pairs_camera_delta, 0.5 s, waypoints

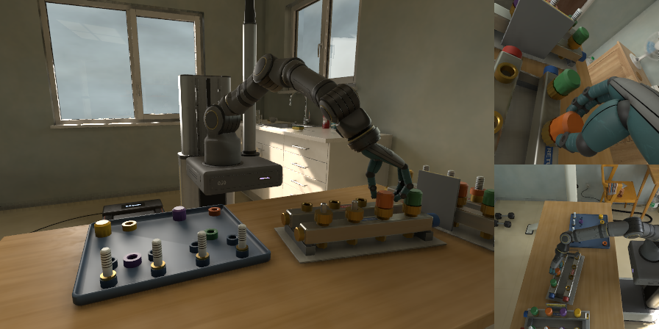R 293 64 616, 0 98 22, 95 7 -30, 27, tips 12 18 105, 20 56 105, 7 59 105. Base. Camera 307, 0 -98 -21

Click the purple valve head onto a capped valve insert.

position x=-58 y=-53 z=+4 rotation rx=-0.3 ry=-1.5 rz=-0.3 grip=+17 thumb thumb_x=+0 thumb_y=-10 thumb_z=+0 index index_x=-1 index_y=+13 index_z=+0 middle middle_x=+0 middle_y=+11 middle_z=+0 | base forward=+0 left=+0 turn_left=+0.0
